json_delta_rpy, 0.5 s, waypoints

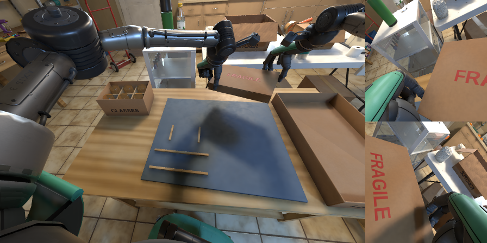R 727 -132 178, 3 -9 -99, 83 56 -3, 44, tips 13 11 124, 23 80 125, 6 61 125, -10 43 56, -22 42 51. L 642 90 155, 2 -9 -100, -83 -55 3, 22, tips 14 -21 124, 14 -72 125, 6 -45 63, -10 -43 56, -22 -42 51. Base. Head 20 40. Camera 152 29 474, 60 26 -75, 34 -94 -6

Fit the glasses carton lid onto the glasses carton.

{"right": {"position": {"x": -1.2, "y": 2.7, "z": 0.2}, "rotation": {"roll": 0.1, "pitch": 0.0, "yaw": 0.2}, "grip": 0.30, "thumb": {"thumb_x": 2.3, "thumb_y": 11.5, "thumb_z": -0.9}, "index": {"index_x": 0.1, "index_y": -6.1, "index_z": -1.2}, "middle": {"middle_x": 0.9, "middle_y": -3.2, "middle_z": -1.5}, "ring": {"ring_x": -0.3, "ring_y": -0.6, "ring_z": 0.2}, "little": {"little_x": 0.7, "little_y": -0.8, "little_z": 0.7}}, "left": {"position": {"x": -0.3, "y": -2.0, "z": 0.9}, "rotation": {"roll": -0.2, "pitch": -0.2, "yaw": -0.2}, "grip": 0.08, "thumb": {"thumb_x": 3.2, "thumb_y": -10.8, "thumb_z": -1.3}, "index": {"index_x": 1.9, "index_y": 11.2, "index_z": -2.1}, "middle": {"middle_x": 0.0, "middle_y": 0.8, "middle_z": 0.7}, "ring": {"ring_x": -0.2, "ring_y": 0.2, "ring_z": -0.1}, "little": {"little_x": 0.7, "little_y": 0.8, "little_z": 0.8}}, "base": {"forward": 0.0, "left": 8.3, "turn_left": 1.3}}
